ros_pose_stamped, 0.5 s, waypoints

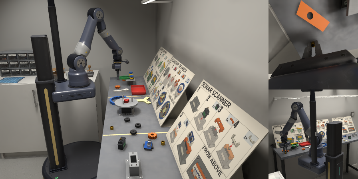R 399 143 17, -1 0 -100, -25 -97 0, 14. Base. Camera -73 -1557 529, 32 89 -33, 94 -35 -1
pose: {position: {x: 0.3986, y: 0.1433, z: 0.0166}, orientation: {x: -0.992, y: 0.127, z: 0.005, w: 0.000}}
gripper: {position: 0.0140}
base: {forward: 0.0000, left: 0.0000, turn_left: 0.000}

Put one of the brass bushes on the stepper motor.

pose: {position: {x: 0.3941, y: 0.1140, z: 0.0976}, orientation: {x: -0.992, y: 0.127, z: 0.005, w: 0.001}}
gripper: {position: 0.0000}
